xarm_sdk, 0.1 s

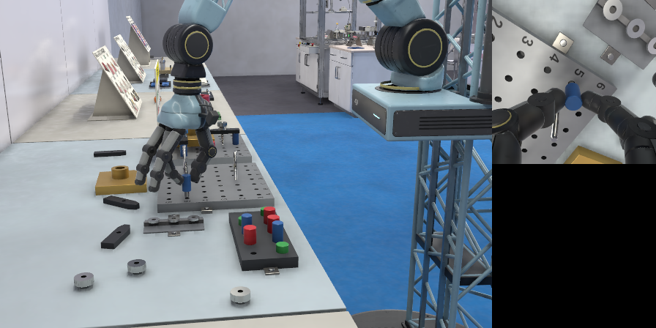R 607 219 76, 5 3 -100, 82 57 6, 15, tips 0 -21 176, 30 95 176, 0 17 178, -30 95 176. Base. Camera 521 1415 427, -4 -96 -27, -100 4 -1
arm.set_servo_cartesian([607.5, 218.6, 76.4, 176.8, 0.1, 125.2])
arm.set_gripper_position(83)
arm.move_thumb(0.0, -20.9, 175.6)
arm.move_index(30.3, 94.7, 176.1)
arm.move_middle(0.0, 17.2, 177.8)
arm.move_ring(-30.3, 94.6, 176.1)
base.move(0.0, 0.0, 0.0)

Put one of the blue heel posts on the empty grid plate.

arm.set_servo_cartesian([607.6, 218.8, 70.2, 176.4, 0.1, 125.1])
arm.set_gripper_position(3)
arm.move_thumb(0.0, -13.9, 173.4)
arm.move_middle(0.0, 6.4, 174.1)
arm.move_ring(-30.3, 94.3, 176.2)
base.move(0.2, 0.0, 0.0)
